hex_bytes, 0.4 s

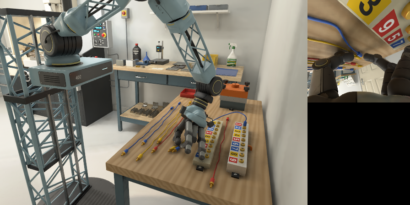R 104 455 724, -45 83 -34, 27 -24 -93, 24, tips 0 -24 158, 30 125 157, 0 23 160, -30 125 157. Base. Camera 1350, 0 35 94, 100 0 0

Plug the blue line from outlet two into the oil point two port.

800800800800800800D72800800800800800800800800800800800800800800800
